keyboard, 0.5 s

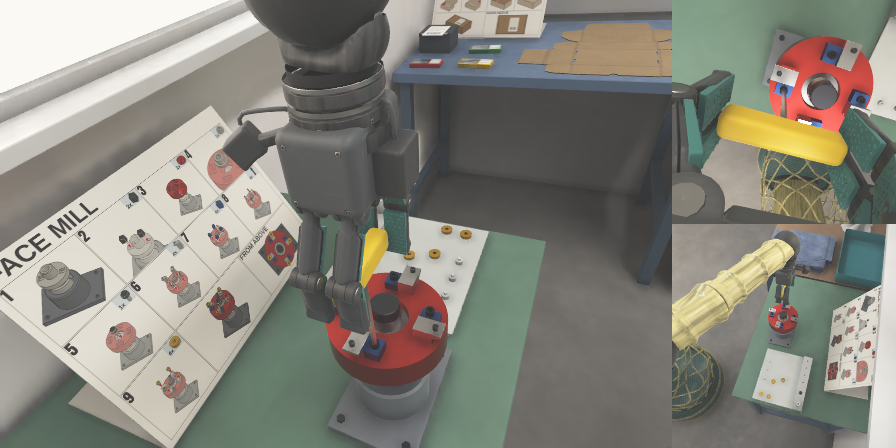R -14 258 266, 0 100 0, 45 0 89, 83. Base. Camera 522, -8 61 79, 99 14 0

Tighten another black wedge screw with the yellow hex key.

> d1 w2 e53 x10
